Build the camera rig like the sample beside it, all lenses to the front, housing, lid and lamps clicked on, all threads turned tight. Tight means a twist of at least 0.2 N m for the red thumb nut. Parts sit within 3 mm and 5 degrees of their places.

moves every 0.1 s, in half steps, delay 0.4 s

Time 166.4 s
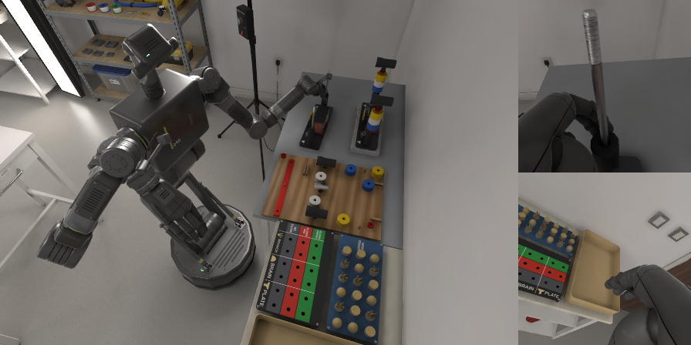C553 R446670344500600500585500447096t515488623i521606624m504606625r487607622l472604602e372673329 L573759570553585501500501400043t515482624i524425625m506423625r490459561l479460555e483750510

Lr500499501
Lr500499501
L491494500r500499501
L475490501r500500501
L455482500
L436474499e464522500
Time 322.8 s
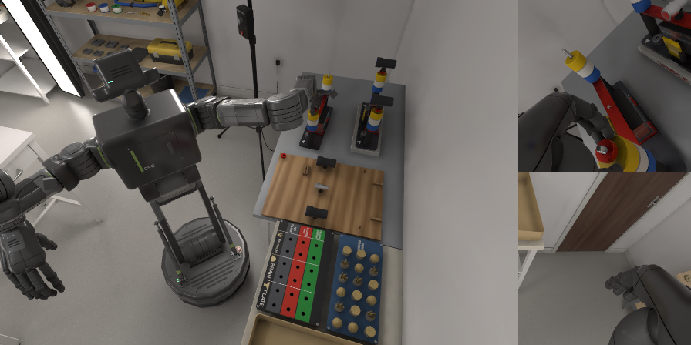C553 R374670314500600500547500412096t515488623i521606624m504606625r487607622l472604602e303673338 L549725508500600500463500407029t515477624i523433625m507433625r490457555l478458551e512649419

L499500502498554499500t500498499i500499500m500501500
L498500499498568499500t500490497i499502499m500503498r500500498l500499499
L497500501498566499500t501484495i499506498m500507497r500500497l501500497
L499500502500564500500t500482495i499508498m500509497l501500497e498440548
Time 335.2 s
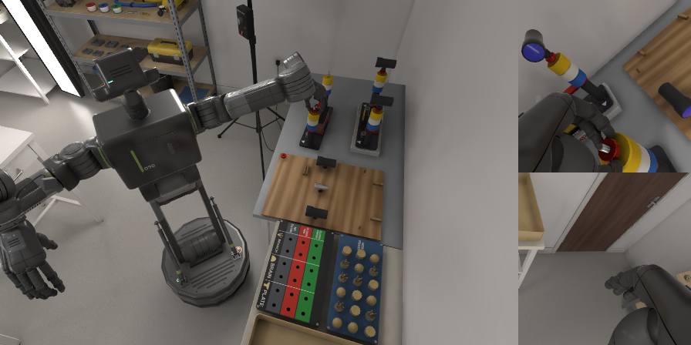C553 R374669314500600500547500412096t515488623i521606624m504606625r487607622l472604602e303673338 L549725508500600500410500544022t516472624i524432625m506438623r490457556l478458551e522648450

L496498496500512500500
Lt501487496i498511498m500501500
L497498496t502485495i498512497m500502499
Lt502484495
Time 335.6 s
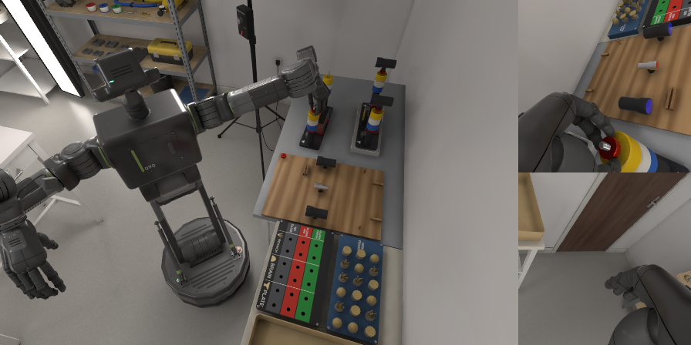C553 R374669314500600500547500412096t515488623i521606624m504606625r487607622l472604602e303673338 L549725508500600500452500588020t515471623i524430626m506440623r490457556l478458551e524653461

L497498496500488500500t502485495m500502499
L496498496500462500500t501491498i499508498m500499501r500501502l500500501
L496498496502434501500t500499500i499504499m501494502r500501503l501502505e492478467
L496498494502410501500t501504501i500501500m501493502r500501506l501503506
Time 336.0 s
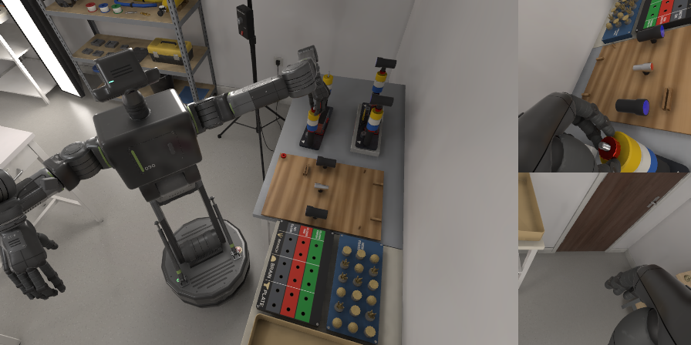C553 R374670314500600500547500412096t515488623i521606624m504606625r487607622l472604602e303673338 L549725508500600500454500589020t515470623i524430626m506440623r490457556l478458551e524654462

L496498494500394500500t501504501i500501500m501494502r500501505l501502506
L496498496500388500500m500496501
L497498496502386501500m500497501r500500502
L499500497502386501500r500500502l500500501e475492398
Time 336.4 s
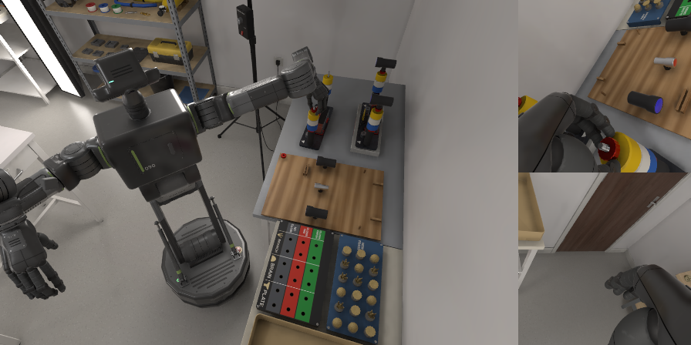C553 R374670314500600500547500412096t515488623i521606624m504606625r487607622l472604602e303673338 L549725508500600500428500570023t514472624i524431625m506436624r490458559l478460554e524651459

L499500497502390501500r500500502
L498500499499394502500r500500502
L497502501499398502500e466492429
L499502502502412501500r500501501
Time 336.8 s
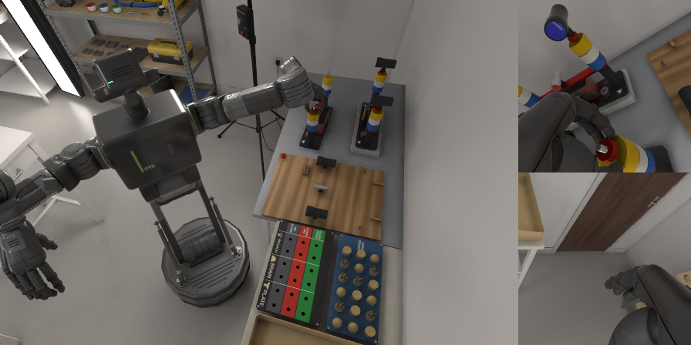C553 R374670314500600500547500412096t515488623i521606624m504606625r487607622l472604602e304673337 L548725507500600500400500496028t515475625i524432626m507431625r490459563l479461559e520648443

L499502502502428501500m499500500
L501500503500436500500i499503499e496542458
L502500501499438502500e510594449
L500500500499432502500
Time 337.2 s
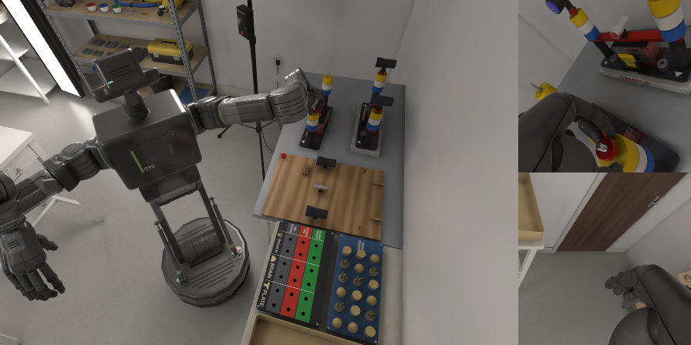C553 R374670314500600500547500412096t515488623i521606624m504606625r487607622l472604602e303673338 L548725507500600499430500429030t515475625i524430626m507431625r490459566l478461559e514647425

L498500499499438502500t500494500i500501500m500504500
L498500499500462500500i500499500m501500500
L499500502500498500500t500498499
L502500501498540499500t501493498i500503500m500502499r500500499
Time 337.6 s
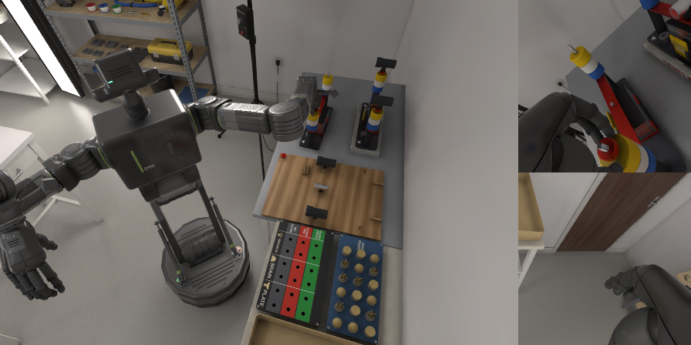C553 R374670314500600500547500412096t515488623i521606624m504606625r487607622l472604602e303673338 L548725507500600500469500405029t515475625i524432625m506431625r490460566l478461559e512655415

L500500500498564499500t501487496i499507499m500506498r500500497l501499497
L497500501498568499500t501485496m500507498e491406540
L497500501500566500500t501487496i499507498m500506498r500500497e500442540
L499500502500564500500t500486495i499508497m500507497r500500497l501500498
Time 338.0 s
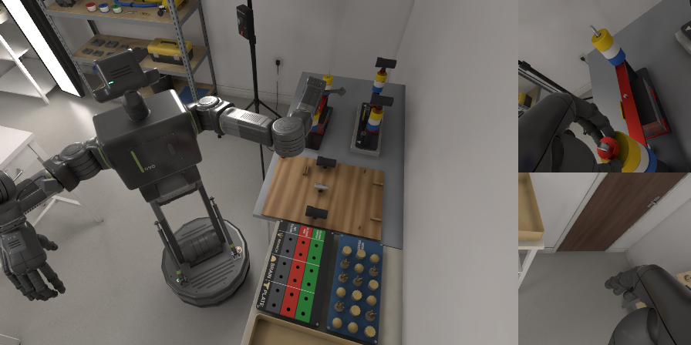C553 R374670314500600500547500412096t515488623i521606624m504606625r487607622l472604602e303673338 L548725507499600501485501401025t515472624i523432625m507432625r490460566l478461559e514667412

L500500500500574500500i499508498l500500498
L500500500500584500500t500485495i499509498m500508498r500500497l500500498
L502500501500594500500r500499497l500500498
L502500501500604500500t500487496i499508498l500499498
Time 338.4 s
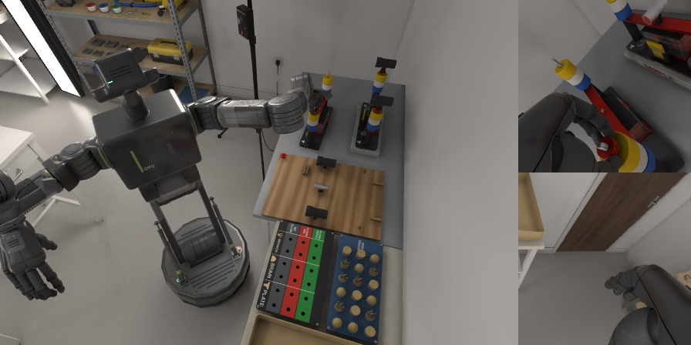C553 R374670314500600500547500412096t515488623i521606624m504606625r487607622l472604602e303673338 L548725507500600500441500419018t517467623i523434625m506434624r490460562l479460556e512651418

L501500498501612498500t500484495i499508498r500499498l500499498
L501500498501616498500r500499498
L501500498500616500500t500483494l500499499
L501500498499614502500r500499499l500499499e516516586
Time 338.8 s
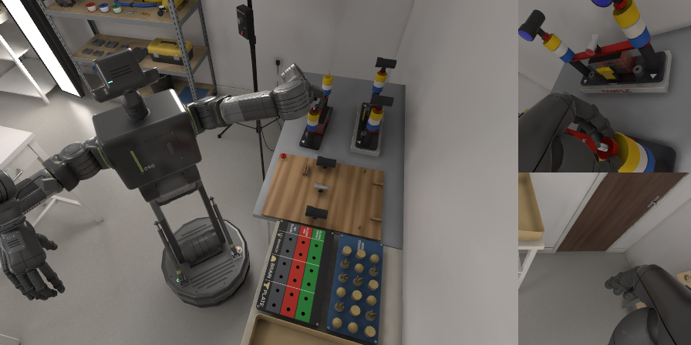C553 R374670314500600500547500412096t515488623i521606624m504606625r487607622l472604602e303673338 L548725508499600500405499468017t516467624i523435625m506435625r490460559l479460553e517648430

L502500496498606499500
L500498496498592499500
L500498496500552500500t500490497i500504499m500504498e501504530
L500500496500492500500t500499500i500501500m500501500
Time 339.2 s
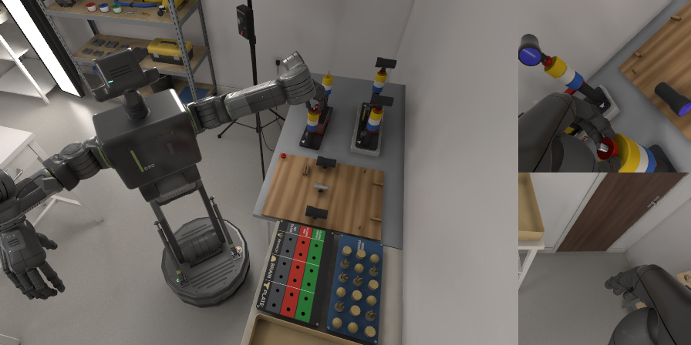C553 R374670314500600500547500412096t515488623i521606624m504606625r487607622l472604602e303673338 L548725508500600501412499548017t516468624i523436625m506435625r490459557l478459552e523650449

L499498493500440500500t500501500i500499500m500499500
L498500495500406500500t500501500i499498500m500498500
L500500496500390500500t501501500i500497500m500498500
L500500496500384500500i500498500e480476414
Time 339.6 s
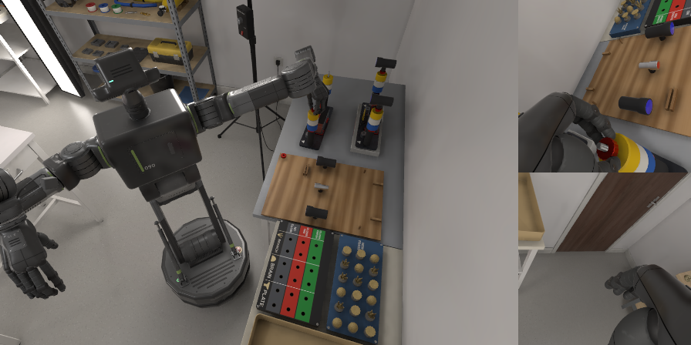C553 R374669314500600500547500412096t515488623i521606624m504606625r487607622l472604602e303673338 L548725508500600500446500584018t516468624i524436625m506435625r490458557l478458551e524653461

L498500495501384503500t503500500i500501500
L498500495499384502500t504500500i500501500
L499500497502388501500e470502398
L499500497502390501500
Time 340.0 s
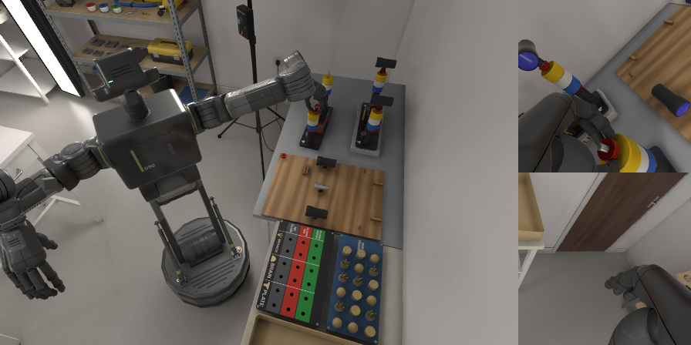C553 R374670314500600500547500412096t515488623i521606624m504606625r487607622l472604602e303673338 L548725508500600500406500534023t513471624i524433625m506433625r490458557l478458551e522649452

L498502499502396501500e463488430
L497500501502414501500t499500500
L497500501502428501500m500501500
L499500502502436501500e501560449
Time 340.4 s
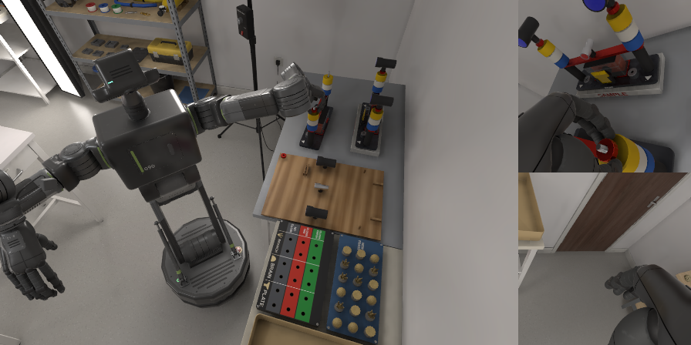C553 R374670314500600500547500412096t515488623i521606624m504606625r487607622l472604602e303673338 L548725507499600499410499456023t517472624i524434625m506433625r490458557l478458551e517647432

L500500500500436500500e513612442
L500500500502430501500t499501500i500499500r500501502l500501502
L500500500502442501500t499497500i500504500m500504500r500502509l501503508
L497500501500468500500t499500500i500499500m499500500l501502508
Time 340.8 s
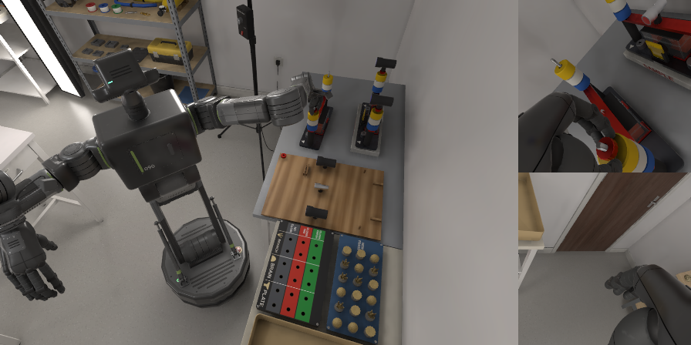C553 R374670314500600500547500412096t515488623i521606624m504606625r487607622l472604602e303673338 L548725507500600499450499413024t516472624i524433625m506432625r490458557l478458551e511646421

L496500503498508499500t500495499i499501500m500502499r500500505l501501505
L497500501498546499500t501488497i499504499m500505498r500499499l500499499
L498500499498564499500t502482494i499508498m500508497r500500497l501500497
L498500499500568500500r500500497l501500497
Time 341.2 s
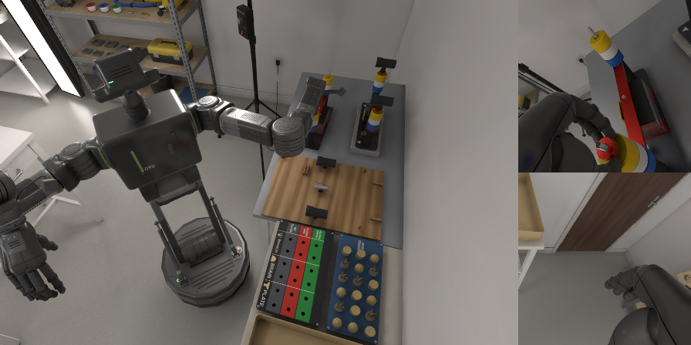C553 R374670313500600500547500412096t515488623i521606624m504606625r487607622l472604602e303673338 L548725507499600501490501401022t515471624i524434625m506433625r490460562l479461556e514667411

L499500502500566500500t500483494i499509497m500509497r500500497l501499498e499438542
L500500500500568500500t500485495r500500497l500500498
L500500500500576500500i499509498r500500497l500500498
L500500500500586500500r500500497l500500498
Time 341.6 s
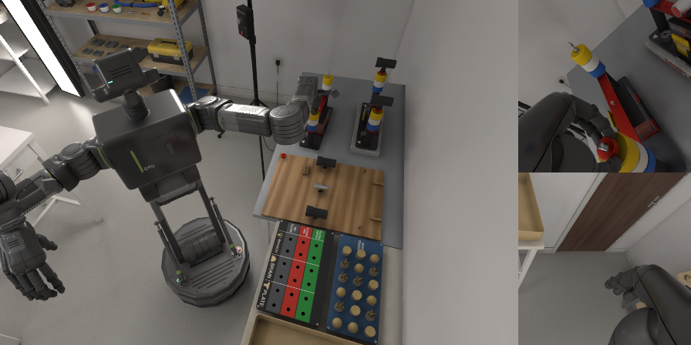C553 R374670314500600500547500412096t515488623i521606624m504606625r487607622l472604602e303673338 L548725507500600500460500408018t516467623i524435625m506434624r490460563l479461557e513658414

L500498500500598500500
L501500498500606500500r499499498l500499498
L501500498500612500500
L501500498498614499500
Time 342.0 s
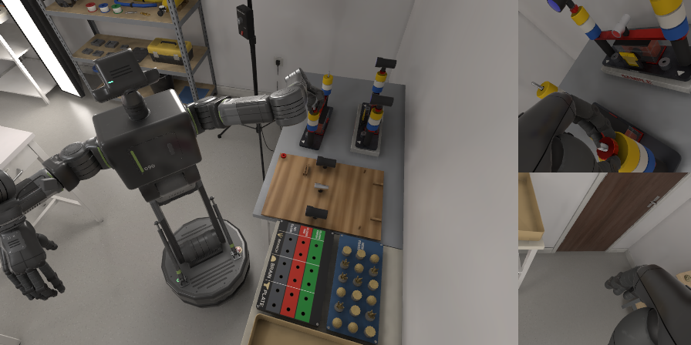C553 R374670314500600500547500412096t515488623i521606624m504606625r487607622l472604602e303673338 L548725507499600500420499440017t516467623i524436625m506435624r491460559l479460554e514648423

L499500497498614499500i499507498r500499499l500499499
L499498497498614499500
L500498496500604500500
L500498496500588500500t500483495r500498499e505512549
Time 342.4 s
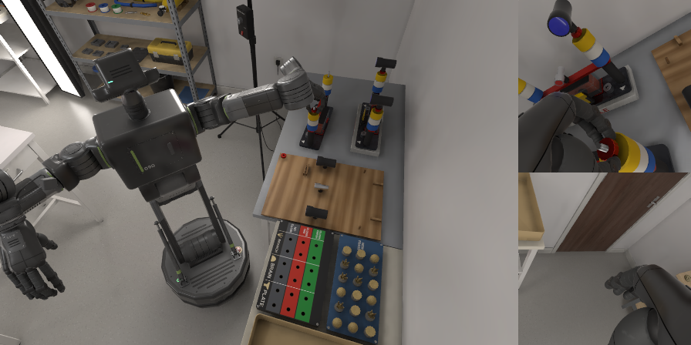C553 R374670314500600500547500412096t515488623i521606624m504606625r487607622l472604602e303673338 L548725508499600501401499512017t516468624i524436625m506435624r490459557l479459552e520648441

L498498495500558500500
L498498495498526499500e497496519
L498498495500506500500
hold
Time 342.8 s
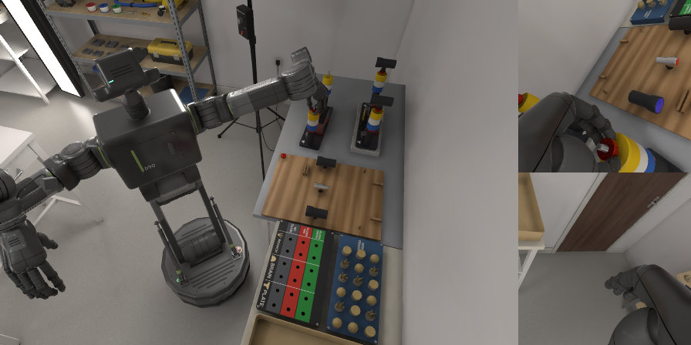C553 R374669314500600500547500412096t515488623i521606624m504606625r487607622l472604602e303673338 L548725508500600501438499578017t516468624i524437625m506436624r490458556l478458551e524653457

Lt500484494i499506498
L500498496500480500500t500492498i499503499m500504499
L500498496500452500500t501500500i500499500m500499500
L500498496500422500500t500501500
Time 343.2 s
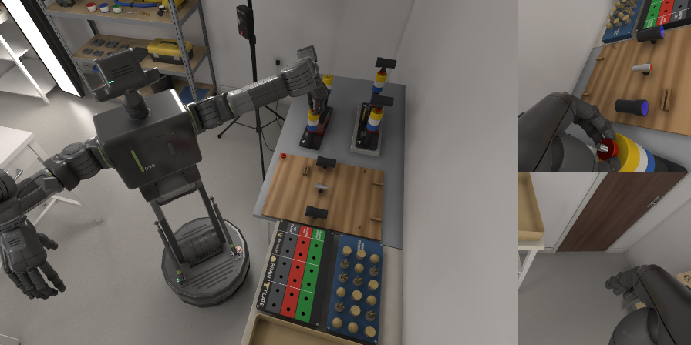C553 R374669314500600500547500412096t515488623i521606624m504606625r487607622l472604602e304673337 L548725508500600500454500589017t516468624i524437625m506435625r490457556l478458551e524653462

L500500496500402500500t501501500i500498500m500498500
L499500497500390500500t501501500i500498500m500498500
L499500497500388500500t502501500i500498500e482478415
L499500497502386501500i500499500
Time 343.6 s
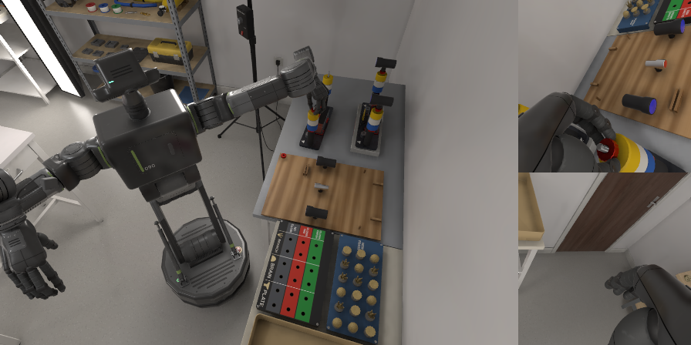C553 R374669314500600500547500412096t515488623i521606624m504606625r487607622l472604602e304673337 L548725508500600500436500576020t514470624i524436625m506434625r490457556l478458551e524652460

L498500495502386501500t503501500m500501500
L498500495502388501500t503501500e468502397
L499500497502394501500
L500500500502402501500e464486438
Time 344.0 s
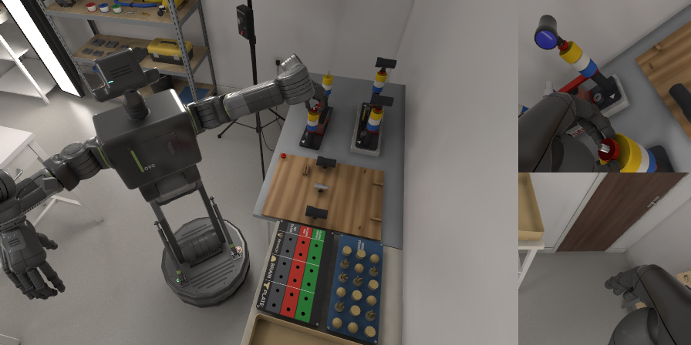C553 R374669314500600500547500412096t515488623i521606624m504606625r487607622l472604602e304673337 L548725508500600499400500510023t514472624i524434625m506432625r490457556l478458551e521647446

L499500502502418501500t499500500
L500500500500432500500
L499500502502436501500i500501500e503570448
L502500501500434500500e514618440
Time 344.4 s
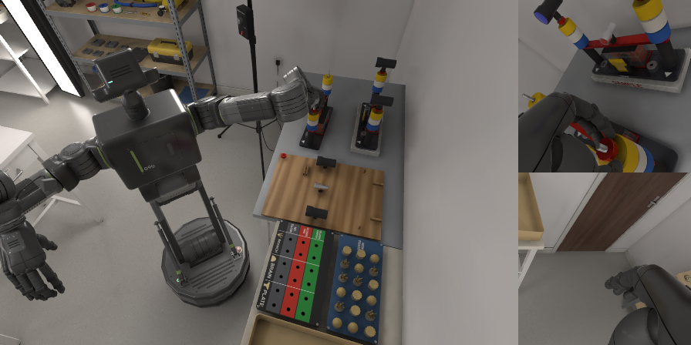C553 R374670314500600500547500412096t515488623i521606624m504606625r487607622l472604602e303673338 L548725507500600499423499437024t517472624i524434625m506433625r490457556l478458551e515647427

L500500500500430500500i500500501r500503507l501502506
L500500500500448500500t499497501i500503501m500504501r500503510l501503509
L499500502500476500500r500502509
L497500501498516499500t499500500i499500500m500500499l500500503
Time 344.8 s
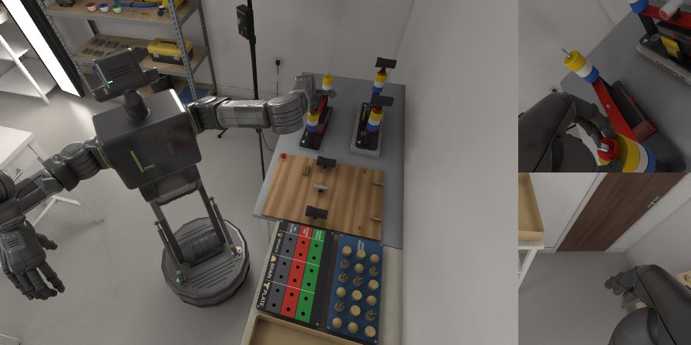C553 R374670314500600500547500412096t515488623i521606624m504606625r487607622l472604602e303673338 L548725507500600500462500407024t516472624i524434625m506434625r490457556l478458551e512651417

L498502499497550501500t501494498i499502499m500502498r500499500l500499500
L499502497498566499500t501487496i499506498m500505498r500500497l500500497
L498502499498566499500t501483494i499509497m499508497l501500497
L497502501498566499500i499509497r500500497e502442541
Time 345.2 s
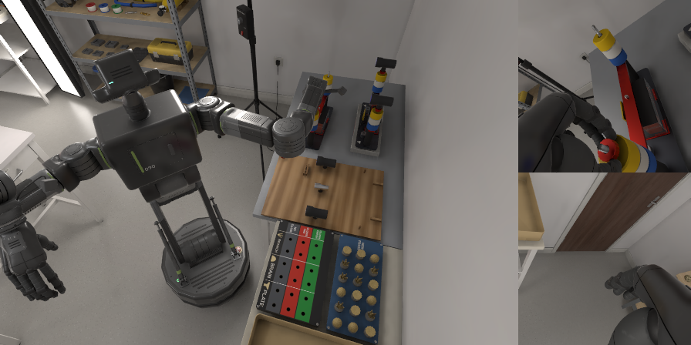C553 R374670314500600500547500412096t515488623i521606624m504606625r487607622l472604602e304673337 L548725508500600501489501401021t515471625i524436626m506435626r490460565l479461560e514668412

L497500501500570500500t500483495i499511497m500509497r500500497l501499497
L500500500500578500500t499484495m500509497r500500497
L500500500500586500500r500500497l500500498
L498500499498598499500i498509497r500500497l500500498
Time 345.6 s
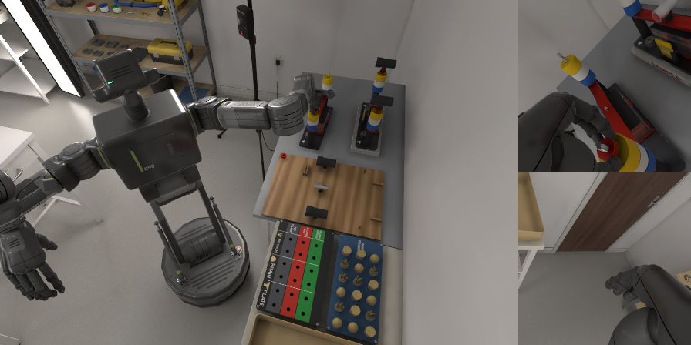C553 R374670314500600500547500412096t515488623i521606624m504606625r487607622l472604602e304673337 L548725507500600500447500415017t517468624i524436625m506436625r490460563l479461557e512652417

L499500502498608499500
L499500502498614499500
L500500500498614499500t500482494m500508497r499499498l500499498
L500500500498614499500
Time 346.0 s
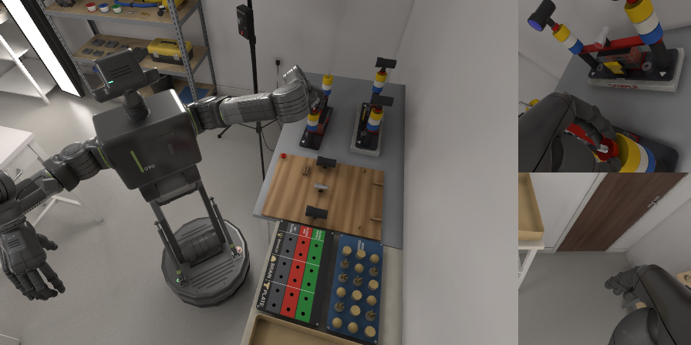C553 R374670314500600500547500412096t515488623i521606624m504606625r487607622l472604602e303673338 L548725507499600501410499457017t516469624i524438625m506436625r490460560l479460554e516648427

L500500500498614499500e514516585
L500500500498600499500t499482494r500498499l500499499
L500498500498582499500t499485495i499507498m500507498r500499500l500499500e504510551
L499498497498530499500t499494498i500503499m500503499
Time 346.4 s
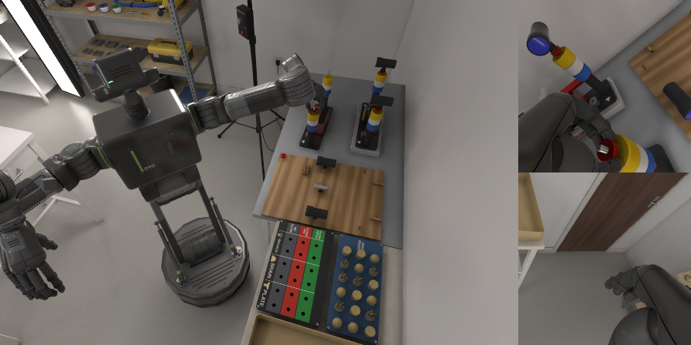C553 R374670314500600500547500412096t515488623i521606624m504606625r487607622l472604602e303673338 L548725508499600501407499536017t516469624i523438625m506437625r490459557l479460552e522649446

L499500497498470499500t500501500i500500499m500500499r500501500l500501500
L499500497500422500500t500501500i500499500m500499500r500501500
L499500497500398500500t501501500i500498500m500499500e486472442
L499500497500388500500t502502500i500498500m500498500
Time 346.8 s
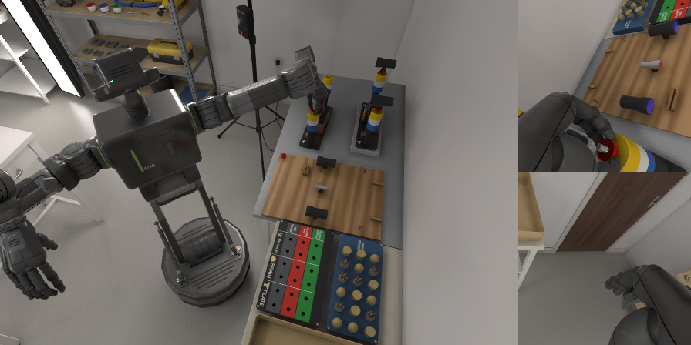C553 R374670314500600500547500412096t515488623i521606624m504606625r487607622l472604602e303673338 L548725508500600501448500585017t516469624i523437625m506436625r490458556l478458551e524652460

L499500497500388500500t502502500i499498500
L501500498500386500500t502502500m500498500
L501500498500386500500e473498397
L499500497502390501500i500499500
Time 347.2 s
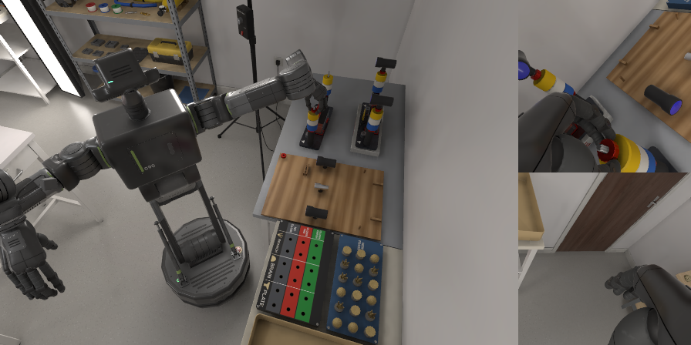C553 R374670314500600500547500412096t515488623i521606624m504606625r487607622l472604602e303673338 L548725508500600500410500544021t514471624i524435625m507434625r490459556l478459551e523649454

L498500499501394503500e465498418
L498500499501406503500m499500500e466486443
L500500500500424500500
L501500503501434498500
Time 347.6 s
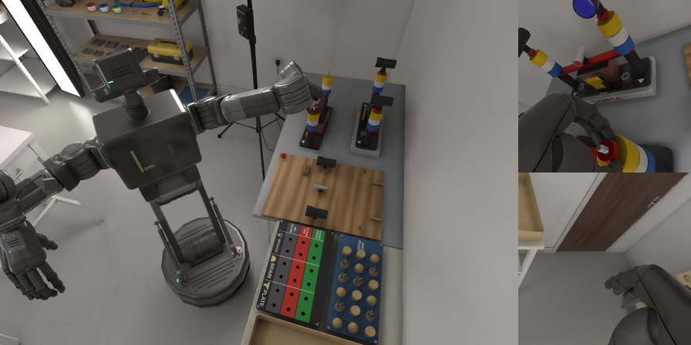C553 R374670314500600500547500412096t515488623i521606624m504606625r487607622l472604602e303673338 L548725507500600499406500465025t516473624i523434625m507432625r490459556l478459551e518647435

L501500503500436500500e507580445
L500500500500434500500e515622443
L500500500502432501500t499499501i501497501m501501501r500501510l501502509
L500500500500452500500t499497501m501504501
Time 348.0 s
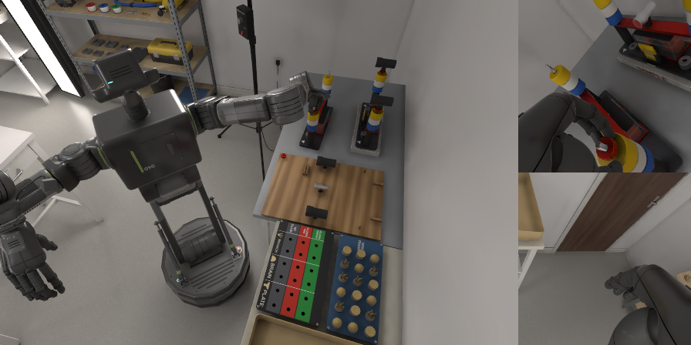C553 R374670314500600500547500412096t515488623i521606624m504606625r487607622l472604602e303673338 L548725507500600499445499417026t516473624i523433625m506432625r490459556l478459551e512645422

L499500502500482500500
L499500502497524501500t500499500i500501500m500501500
L500500500496556500500t500494498i499504499m500502499r500499499l500499499
L498500499496568498500t500492498i499505499r500499498l500499498
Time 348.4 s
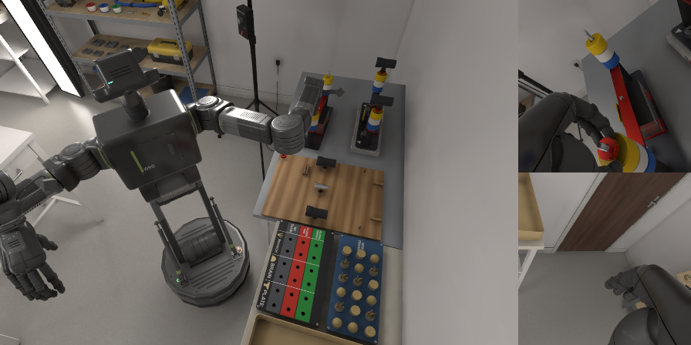C553 R374670314500600500547500412096t515488623i521606624m504606625r487607622l472604602e303673338 L548725507500600501487501401025t516473624i524433625m506433625r490460562l478461556e513665412

L497500501499566497500t500491498i500505500m500504499r500500497l501500497e495418542
L500500500500564500500t500492498i500504499m500505498r500500497l501500497
L500500500500570500500t500491498i500506499m500506498r500500497
L501500498500582500500t500489497r500500497l500500498
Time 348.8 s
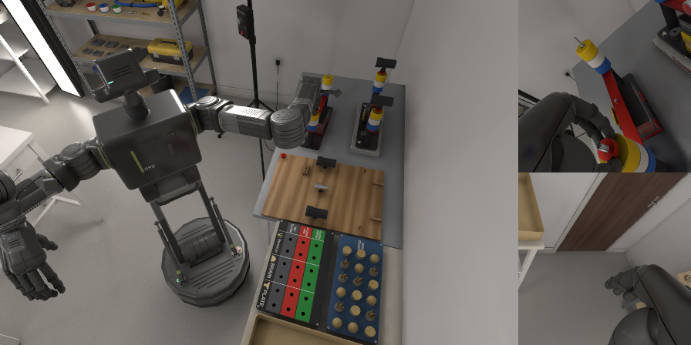C553 R374670314500600500547500412096t515488623i521606624m504606625r487607622l472604602e303673338 L548725507499600499466499406020t516470624i523434625m506435625r490460565l478461559e513661413

L503500499501590498500i499507499m499507498r500500497l500500498
L501500498501600498500t500487496i499507498l500499498
L501500498500610500500t501485495i499507498m500507497r500499497l500499498
L501500498500616500500t501488496i499506498m500506497l500499498
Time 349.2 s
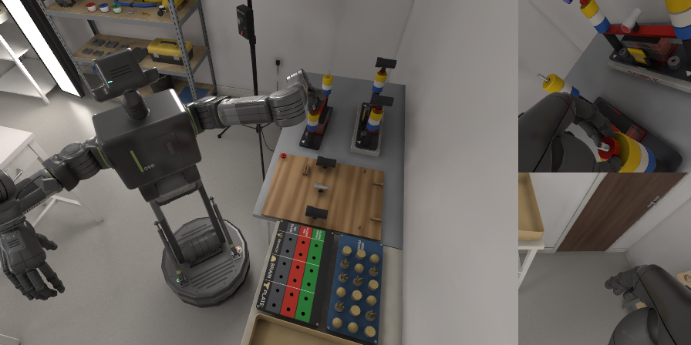C553 R374670314500600500547500412096t515488623i521606624m504606625r487607622l472604602e303673338 L548725508500600499426499433018t516468624i524434625m506436625r490460562l479461556e513648422

L501500498500614500500t501487496
L501500498500614500500t501486496m500506498r500499498l500499499
L499500497498610499500l500499499e513518578
L500500496498598499500t501483495i499507498m500507498r499499499
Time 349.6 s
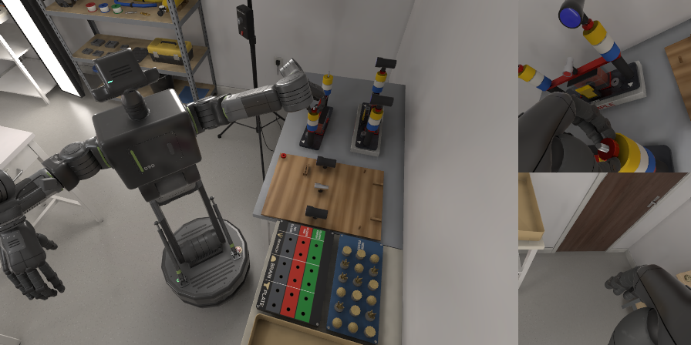C553 R374670314500600500547500412096t515488623i521606624m504606625r487607622l472604602e303673338 L548725508500600501400500500017t515469624i524435625m506437625r490459558l479460553e520648438

L500500496500578500500t501481494i499508498m500508497r499499499e503510544
L498500495500546500500i499509498
Lt500481494
L498500495500502500500t500482494
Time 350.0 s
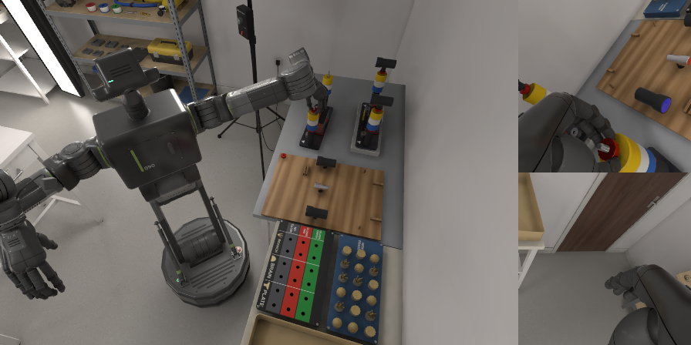C553 R374669314500600500547500412096t515488623i521606624m504606625r487607622l472604602e303673338 L548725508500600500430500572018t516469624i523435625m506437625r490458556l478459551e524651456

Lt500483495i499508498m500507497
L497500496500494500500t500488497i499505499m500505498
L497500496500470500500t500496499i500502499m500502499
L498500495502440501500t500501500i500499500m500499500
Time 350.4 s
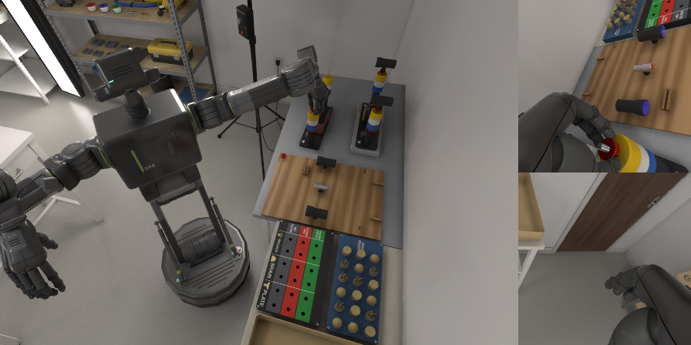C553 R374669314500600500547500412096t515488623i521606624m504606625r487607622l472604602e303673338 L548725508500600500453500588017t516469624i523436625m506438625r490457556l478458551e524653462

L498500495502414501500t501501500i500499500m500499500e490474453
L498500495500394500500t502502500i500498500m500499500
L498500495500386500500t503502500i500497500m500498500
L498500495499386502500t503503500i500496500m500497500
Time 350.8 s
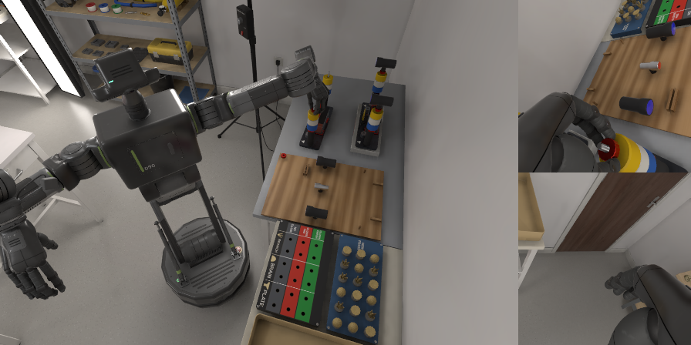C553 R374669314500600500547500412096t515488623i521606624m504606625r487607622l472604602e303673338 L548725508500600500442500582018t514469624i523435625m506436625r490457556l478458551e524652461

L498500495499384502500t503502500i500499500m500497500e475492401
L500500496502384501500t503502500m500497500
L499500497502388501500e466504401
L498502499502392501500t500501500e463494421
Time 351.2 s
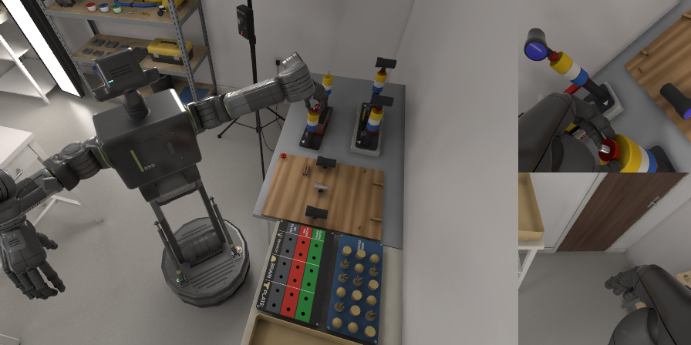C553 R374670314500600500547500412096t515488623i521606624m504606625r487607622l472604602e303673338 L548725508500600500403500522023t514472624i523433625m506435625r490457556l478458551e522647449

L497502501502408501500t499500500
L497500501502426501500
L499500502502436501500
L499500502500438500500e508582448
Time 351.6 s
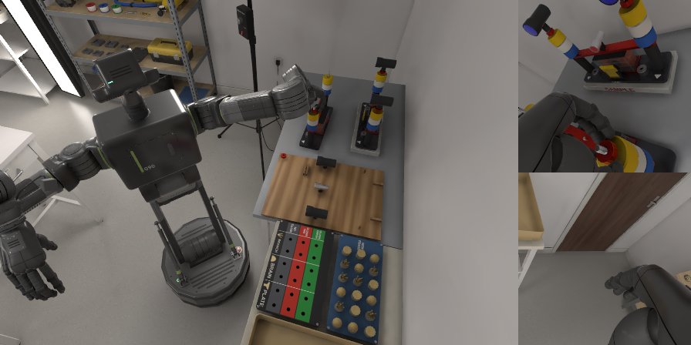C553 R374670314500600500547500412096t515488623i521606624m504606625r487607622l472604602e303673338 L549725507500600499416499445027t517474624i524432625m506432625r490457556l478458551e516647429

L500500500500434500500m499500501e516622445
L500500500502434501500t499498501i500501500m500499501r500502510l501503508
L498500499502456501500t499496501
L497500501500486500500t499496500
